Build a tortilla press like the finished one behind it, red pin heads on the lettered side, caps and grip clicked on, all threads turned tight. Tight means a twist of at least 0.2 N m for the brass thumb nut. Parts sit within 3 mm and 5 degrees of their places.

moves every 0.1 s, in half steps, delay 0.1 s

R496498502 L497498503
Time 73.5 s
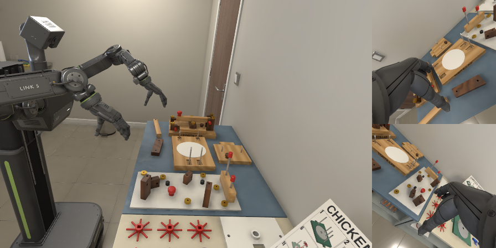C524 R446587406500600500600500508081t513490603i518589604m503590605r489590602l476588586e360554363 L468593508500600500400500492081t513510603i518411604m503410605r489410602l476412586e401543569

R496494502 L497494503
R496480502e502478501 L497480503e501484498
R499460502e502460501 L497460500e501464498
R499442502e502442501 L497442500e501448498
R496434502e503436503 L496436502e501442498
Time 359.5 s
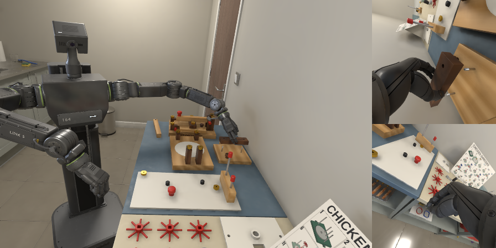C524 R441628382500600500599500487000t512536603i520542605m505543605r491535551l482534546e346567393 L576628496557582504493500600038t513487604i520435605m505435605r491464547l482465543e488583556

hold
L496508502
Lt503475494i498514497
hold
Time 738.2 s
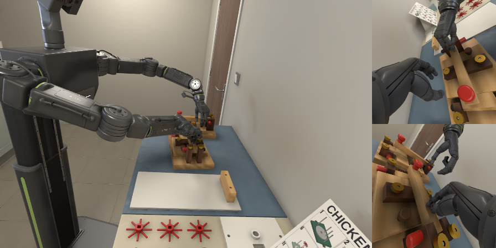C524 R520626478516596524556471578000t513545600i522542605m504534601r492535549l482535544e450573399 L529614514500600501447499585036t513485604i520436605m505437605r492466555l482467550e450553556

Ri496491496 L491544565497434500500
Rt500499500i498495498m500503502r500501498l500501498 L493566556499444502500
Rt499494502i499498499m500506504r500501499l500501499 L495578545500454500500
Rr500499501l501500501 L496570533500466500500e500508500
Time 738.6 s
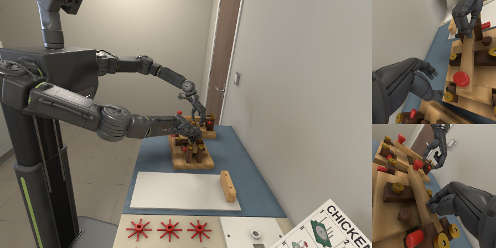C524 R520626478516596524556471578000t514544601i521542606m504533600r492536547l481535543e450573399 L527619525500600500419500558036t513485604i520436605m505437605r492466555l482467550e443553562

Rt498494501r500499503l501499503 L498558519500478500500
Ri499498499m500506504r500499503 L500538510
Rr500499502l500499502 L500522503
Rt498494502i500498500
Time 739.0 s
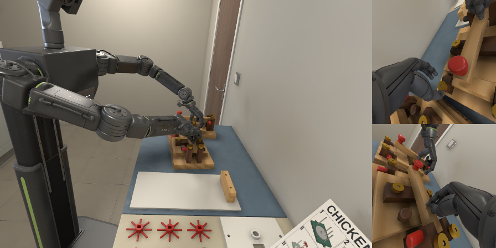C524 R520626478516596524556471578000t513543600i521543605m504533600r492536549l482534544e450573400 L526629529500600499411500545036t513485604i520436605m505437605r492466555l482467550e443554562

Rr500500501
Ri500499500m499507505
hold
Rt497494502
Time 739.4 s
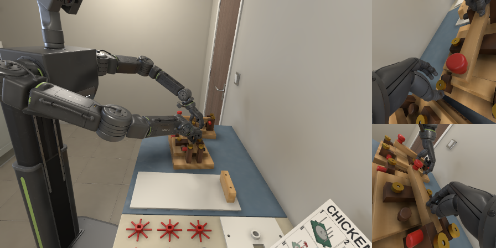C524 R520626478516596524556471578000t513542600i522542606m504533601r492535550l482534545e450573399 L526630530500600500410500545036t513485604i520436605m505437605r492466555l482467550e443554562

Rt497494501
L502504501
L502512501
Rl501500501 L502524501501500498500
Ri501500500 L503528500
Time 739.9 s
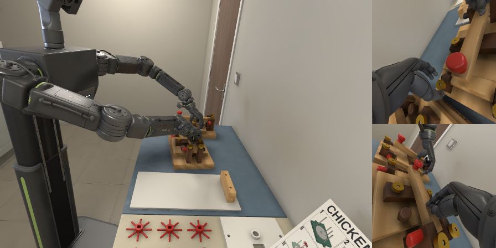C524 R520626478516596524556472578000t513541599i522542606m504532600r492535550l482534546e450573400 L526631530500600500411500545036t513485604i520436605m505437605r492466555l482467550e443555562

L501526498
Rt496495501 L500518500
hold
hold
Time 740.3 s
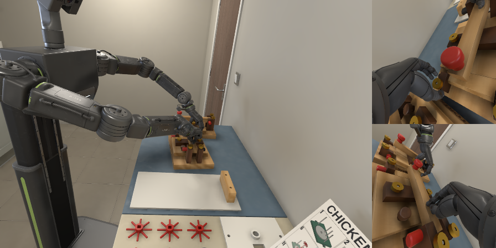C524 R520626478516596524556472578000t513541599i522542606m504532600r492535551l482534546e450573400 L526635530500600500411500545036t513485604i520436605m505437605r492466555l482467550e444556561

Rt496495501
Ri500501500
hold
Rt496495501 Lt500496500i500505500m501504500
Rt496495501 L503500500500502500500
Ri501502500 Lt500496500i500505500m500504500
Lt500496500i500505500m500504500
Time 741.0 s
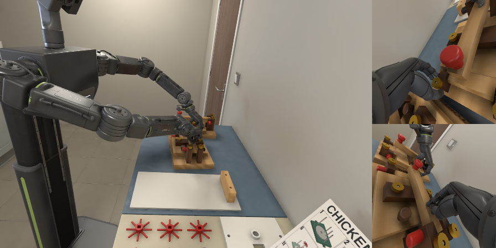C524 R520626478516596524556472578000t513540599i522542605m504531600r492535551l482534546e450573400 L526635530500600500411500545030t513483604i520440605m506440605r492466555l482467550e444556561

Rt495495501 L500502500i500505500m500504500
Lt500497500i500505500m500504500
Rt495494501i502502501 Lt500496500i500506500m500504500
Li500501499m500504500
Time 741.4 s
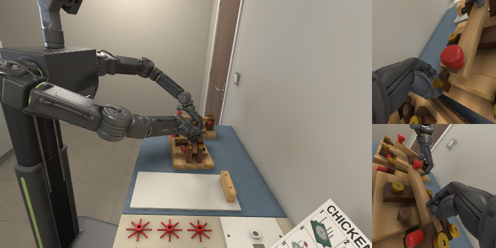C524 R520626478516596524556472578000t513540599i522542605m504531600r492535551l482534546e450573400 L526635530500600500411500545022t513479604i520445606m505444605r492466555l482467550e444556561

Lt500501500i499500499m500504500
Lt500492498i499507498m500503499
Lt503472490i497517495m499511495r500500498l501500498
Lt505462482i497522492m499516491
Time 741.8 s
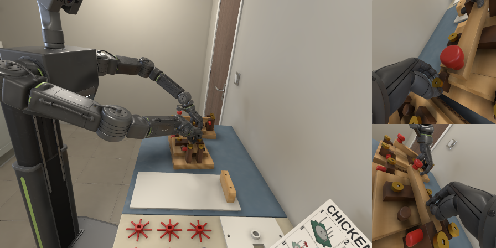C524 R520626478516596524556471578000t514539598i523542606m504531600r492535551l482534546e450573399 L526635530500600500411500545019t513478604i520446605m505447605r492466555l482467550e444556561

Lr500500497
Lt505463481i495522491m499516492l501500498
Lt505463480i492519492m499517491r500500498
Lt506460476i491521490m500519489r500500498l500500498
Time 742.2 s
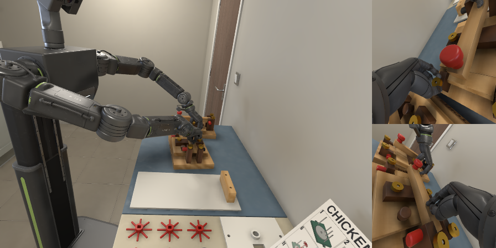C524 R520626478516596524556471578000t514539598i523542606m504531600r492535551l482534546e450573399 L526635530500600500411500545013t512475604i525450605m502449604r492466552l483467547e444556561

L503500500500498500500t508457471i490523488m503519488r500500498l500500498
Lt509455468i489524486m503521487r500500498
Lt508456469i491526485r500500498l500499498
Li491527485
